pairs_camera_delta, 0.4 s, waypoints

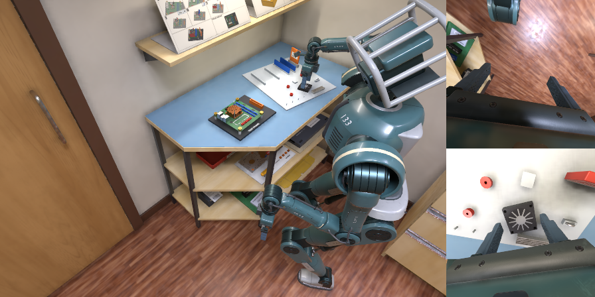R 443 -355 1486, 2 69 73, 53 -62 58, 72. L 174 305 1117, 2 68 73, -31 70 -65, 110. Base. Camera 1697, -2 -68 -73

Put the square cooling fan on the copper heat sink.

R: position x=+0 y=+15 z=+16 rotation rx=+0.5 ry=-0.3 rz=-0.4
